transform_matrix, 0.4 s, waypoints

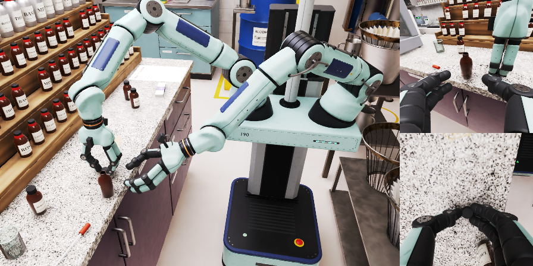R 481 -643 22, 0 -1 -100, 0 100 -1, 15, tips 0 -20 176, 15 18 177, -15 17 177. L 546 -508 68, 35 -85 -39, -92 -39 0, 66, tips 0 45 177, 15 -43 178, -15 -43 178. Camera 1229 -157 722, -81 -16 -56, -18 98 -1
right matrix: -1.000 0.000 0.002 0.481 0.000 1.000 -0.007 -0.643 -0.002 -0.007 -1.000 0.022; gripper: 0.015; thumb: 0.000 -0.020 0.176; index: 0.015 0.018 0.177; middle: -0.015 0.017 0.177
left matrix: 0.153 -0.923 0.354 0.546 -0.360 -0.385 -0.850 -0.508 0.920 0.002 -0.391 0.068; gripper: 0.066; thumb: 0.000 0.045 0.177; index: 0.015 -0.043 0.178; middle: -0.015 -0.043 0.178

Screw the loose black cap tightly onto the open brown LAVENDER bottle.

right matrix: -1.000 -0.009 -0.001 0.481 -0.009 1.000 -0.002 -0.642 0.001 -0.002 -1.000 0.042; gripper: 0.000; thumb: 0.000 -0.012 0.174; index: 0.015 0.011 0.175; middle: -0.015 0.011 0.176
left matrix: 0.126 -0.923 0.364 0.554 -0.304 -0.385 -0.871 -0.529 0.944 -0.001 -0.329 0.059; gripper: 0.056; thumb: 0.000 0.041 0.177; index: 0.015 -0.039 0.178; middle: -0.015 -0.039 0.178
